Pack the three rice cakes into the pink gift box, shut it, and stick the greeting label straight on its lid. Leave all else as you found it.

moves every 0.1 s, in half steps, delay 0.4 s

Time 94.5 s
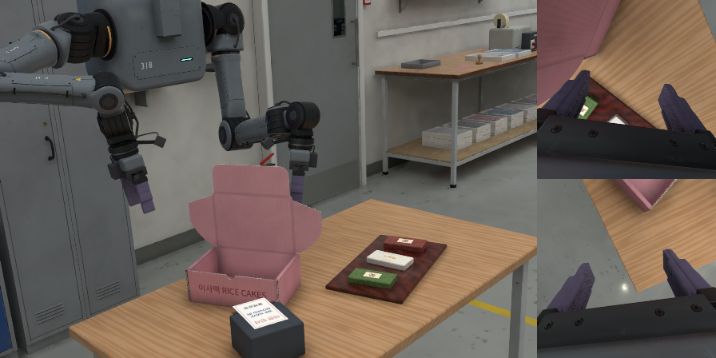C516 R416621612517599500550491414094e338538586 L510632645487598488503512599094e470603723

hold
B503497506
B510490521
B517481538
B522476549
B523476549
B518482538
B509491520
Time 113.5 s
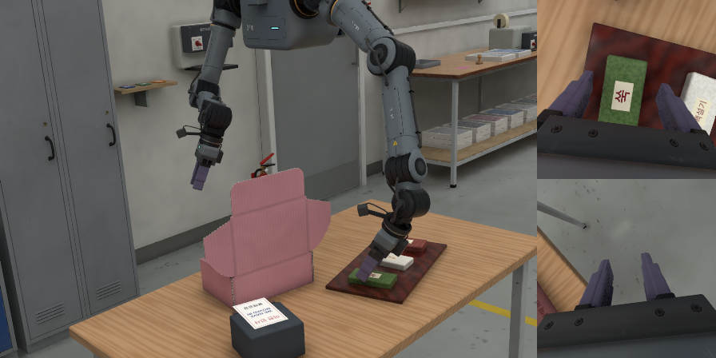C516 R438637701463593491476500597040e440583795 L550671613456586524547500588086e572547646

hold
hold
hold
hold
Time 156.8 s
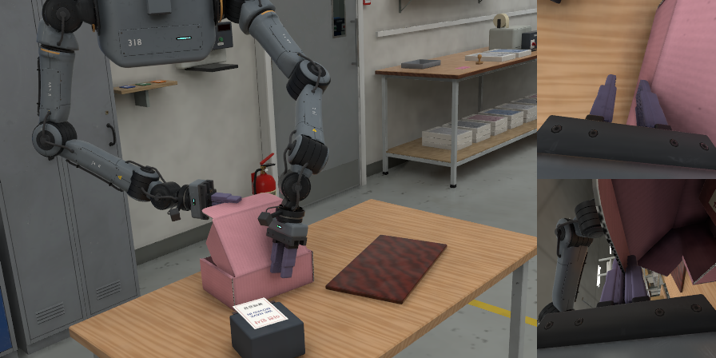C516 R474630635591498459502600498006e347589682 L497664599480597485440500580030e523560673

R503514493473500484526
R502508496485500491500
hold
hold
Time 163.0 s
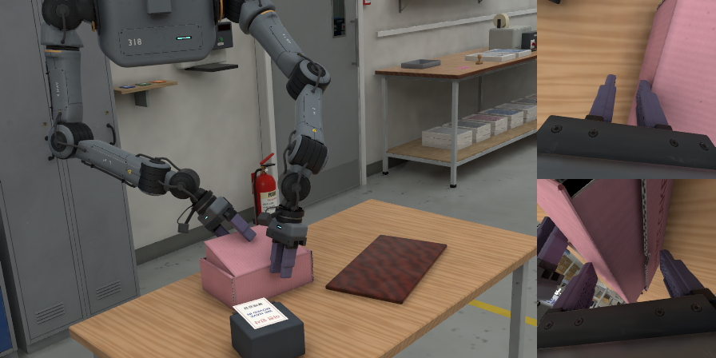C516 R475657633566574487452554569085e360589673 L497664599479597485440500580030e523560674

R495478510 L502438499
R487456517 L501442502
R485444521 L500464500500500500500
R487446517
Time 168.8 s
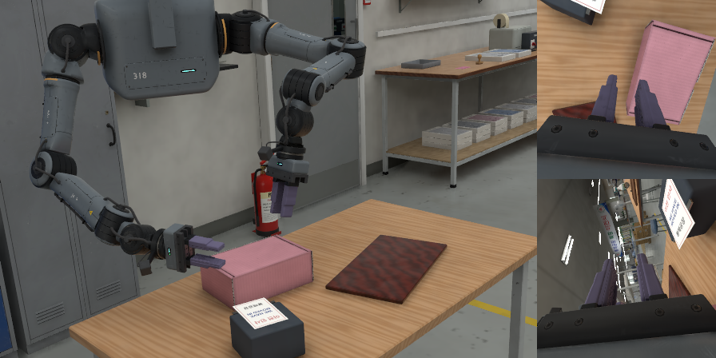C516 R467637567590506456497600507030e353604649 L500626598479597484439500579027e548546672

R500512500e496522500 L500512500
hold
hold
hold
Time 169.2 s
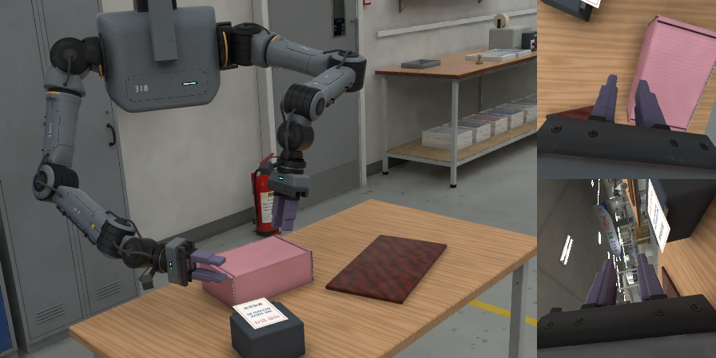C516 R467645567590506456497600507030e353613649 L499634598479597484439500579027e548554672

hold
R511542495
R523580488
R539572483499500498500
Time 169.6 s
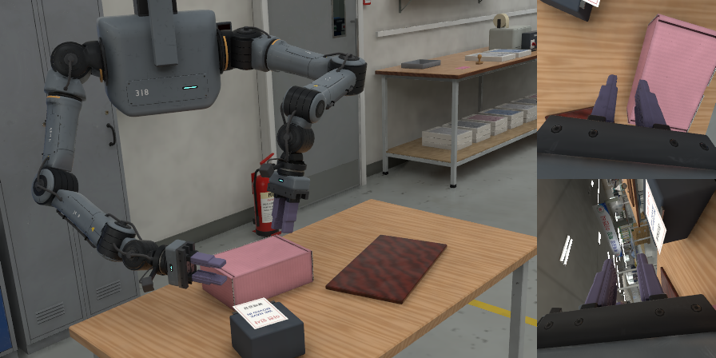C516 R467646567590506456497600507030e353615649 L500635598479597484439500579027e548557672

R548544479
R544524477
R536514482499500503470
R521508489
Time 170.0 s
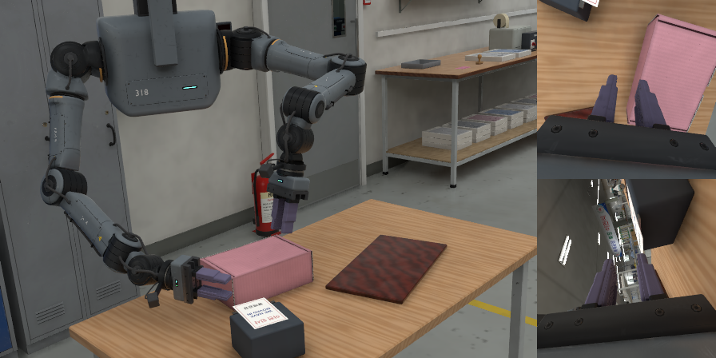C516 R470657566590506456497600507030e359615647 L499635598479597484439500579027e548557672

R508504495
hold
hold
hold
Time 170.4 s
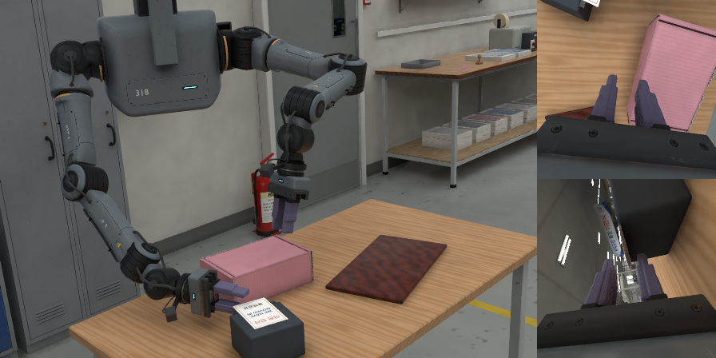C516 R479661561590505457497600506030e375611641 L500635598480597484439500579027e548557672

hold
hold
hold
R490476518 L476510522488502515500
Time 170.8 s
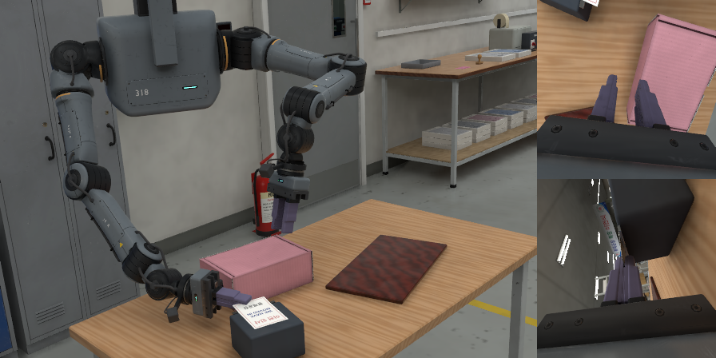C516 R480661561590505457497600506000e377610640 L499635598479597484439500579027e548557672

R481448538503500501500 L453518546477502527500
R474434552 L439522565473502532500
R479422542498500501500 L435520565470504535500
R475420547489496502500 L457510541477502527500
R462438574483492506500 L485502517489500512500
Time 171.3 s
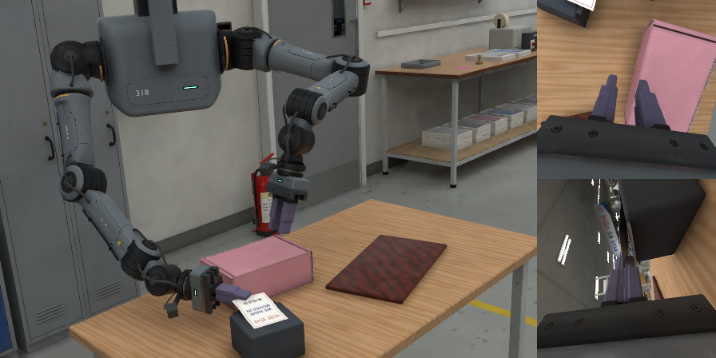C516 R479657562590505457497600506000e374612642 L497636600473594478439501579027e551558675

R460468601486492509500
R473492614493492507500
R488508619500496507500
R495516619504498507500
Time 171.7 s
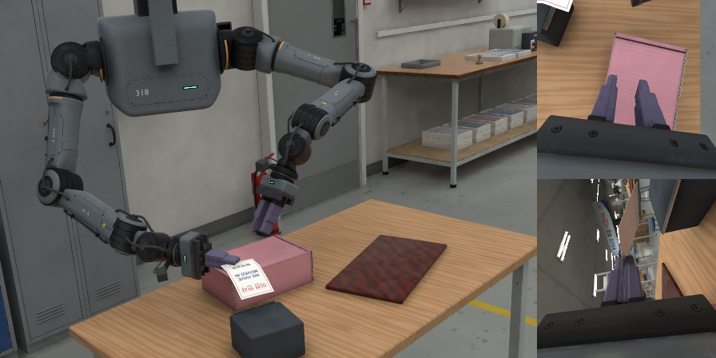C516 R473642575590506458494600502000e355616650 L486639611455582463440503580027e558566696

R500522620508498505500
R506522617511498502500 L497500499
R527516613517492497500
R548508607521486489500e523514544
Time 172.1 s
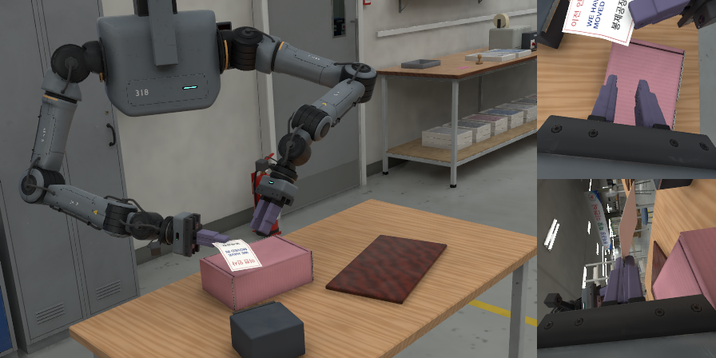C516 R467640599591511461487599498000e340617661 L486639612454581463440503580027e559566697

R543502572519490488500e525512529
R518502529508496495500e511504510
hold
R498500497
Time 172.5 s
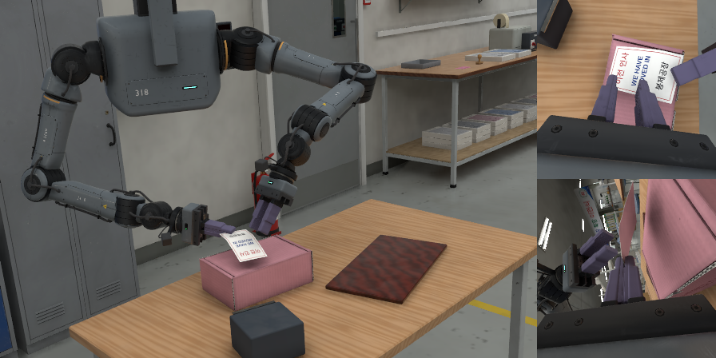C516 R471644625593514467488599508000e336619675 L485640612454581463440503580027e559566697

hold
R502512499 L499514506
R502530496500498500500 L495534510
R502538496 L490546514
